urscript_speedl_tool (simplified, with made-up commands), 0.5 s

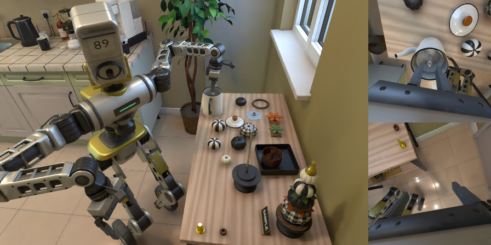R -237 666 392, 29 96 -8, -27 0 -96, 108. L 104 669 1129, -10 99 3, -23 1 -97, 30. Base. Camera 831, -5 62 78, 100 8 0

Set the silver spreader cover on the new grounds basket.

right: speedl(in_tool([0.000, 0.000, 0.000, 0.00, 0.00, 0.00]), a=5)
right: rq_move(4)
left: speedl(in_tool([0.134, 0.003, -0.006, -0.01, 0.07, -0.14]), a=5)
left: rq_move(178)
set_base([0.000, 0.000, 0.000])
